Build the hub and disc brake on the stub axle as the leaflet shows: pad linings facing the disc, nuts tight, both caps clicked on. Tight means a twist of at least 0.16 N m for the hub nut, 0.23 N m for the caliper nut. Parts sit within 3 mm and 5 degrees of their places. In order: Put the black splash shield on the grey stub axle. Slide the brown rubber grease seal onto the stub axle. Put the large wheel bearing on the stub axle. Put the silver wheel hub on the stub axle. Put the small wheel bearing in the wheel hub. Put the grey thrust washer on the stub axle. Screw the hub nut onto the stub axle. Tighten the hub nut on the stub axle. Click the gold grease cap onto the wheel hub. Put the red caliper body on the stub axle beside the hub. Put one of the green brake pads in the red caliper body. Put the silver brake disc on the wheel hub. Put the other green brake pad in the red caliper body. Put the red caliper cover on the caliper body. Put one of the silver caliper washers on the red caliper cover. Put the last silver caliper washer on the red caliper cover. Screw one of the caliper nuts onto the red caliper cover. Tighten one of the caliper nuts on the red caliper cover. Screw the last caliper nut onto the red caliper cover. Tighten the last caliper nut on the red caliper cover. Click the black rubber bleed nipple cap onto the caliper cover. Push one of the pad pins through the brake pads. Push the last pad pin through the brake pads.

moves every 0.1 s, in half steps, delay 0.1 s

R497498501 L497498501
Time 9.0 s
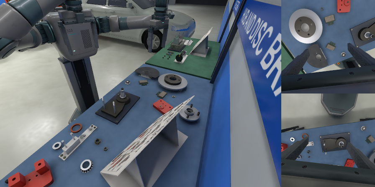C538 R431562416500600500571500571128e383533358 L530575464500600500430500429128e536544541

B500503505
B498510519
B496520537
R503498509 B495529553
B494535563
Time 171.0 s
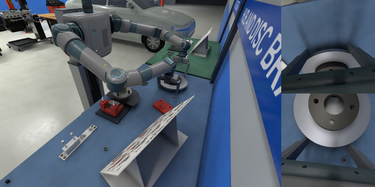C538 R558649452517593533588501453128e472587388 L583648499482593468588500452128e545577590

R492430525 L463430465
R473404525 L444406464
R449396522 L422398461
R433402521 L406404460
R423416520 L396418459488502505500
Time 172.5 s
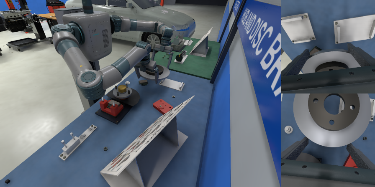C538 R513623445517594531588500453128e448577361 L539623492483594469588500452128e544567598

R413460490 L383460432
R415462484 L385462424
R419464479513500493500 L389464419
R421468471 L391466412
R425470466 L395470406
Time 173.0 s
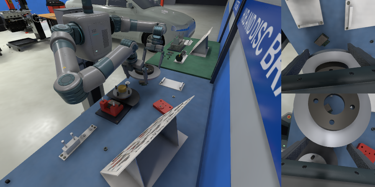C538 R495619437517593531588500453128e431575352 L520619484483594469588500452128e549567586

R430472461 L399472401e528504391
R434476456 L404474399
R440478452 L410474392
R443480449 L413476389
R448482446e379482477 L416478386
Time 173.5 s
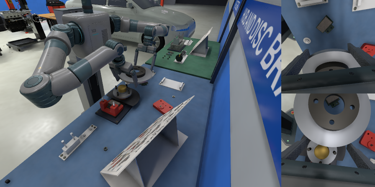C538 R480617422516593532588500453128e408572344 L505617469483594470588500452128e553567565

R450484445e383480484 L421480385
R453484443e382476488 L423480384
R455484444 L425480384
R456484446 L426480387
R461484452 L430480394
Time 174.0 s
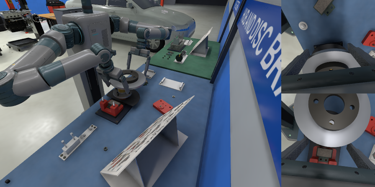C538 R468617405516593532588501453128e384566342 L493617452483594470588500452128e553567541

R470486468 L441480408
R482486484 L450480426
R494486505 L463478444
R505484518
hold
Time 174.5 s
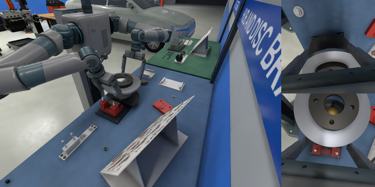C538 R462617396516593532588501453128e372564343 L487617443483594470588500452128e551568528

hold
hold
R512498535 L482490478
R513510538513500492500 L481500479488500505500
R513526538 L483516480
R514534536 L484526478e495534503
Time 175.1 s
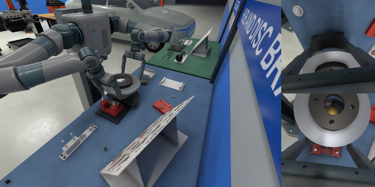C538 R462619396517593532588501453128e372564343 L487619443483594470588500452128e550569528

R515538534 L482532476e494538505
R513538533 L482534476
R513532533 L481526475
R513522533 L482518476
R513508533
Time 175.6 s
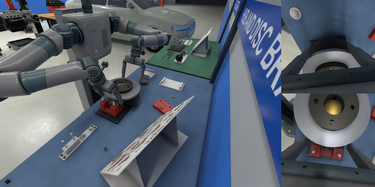C538 R462628396517593533588501453128e371567344 L487628443484594471588500452128e550575530

L482492476
hold
hold
hold
R514490536 L482486476
R514496536 L482492476
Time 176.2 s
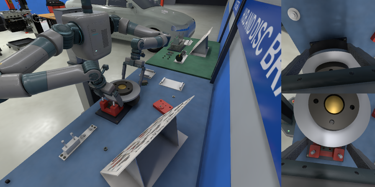C538 R462631396517593533588501453128e371568344 L487630443484594471588500452128e549576530

R514502536 L484498478
R514504536 L484500476
R514504536 L482498476
R515502534 L482498476
hold
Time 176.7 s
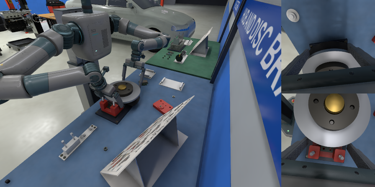C538 R462634397517593533588501453128e371569344 L487634443484594471588500452128e549579531

hold
R513486533
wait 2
R513486533 L482482476
R513488533
R513490533 L482484476
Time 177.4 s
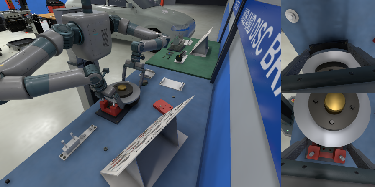C538 R462635397517593533588501453128e371570344 L487635443484594471588500452128e549579531

R513490533 L482486476
R513492533 L482488476
R513492533 L482488476
hold
R515488534
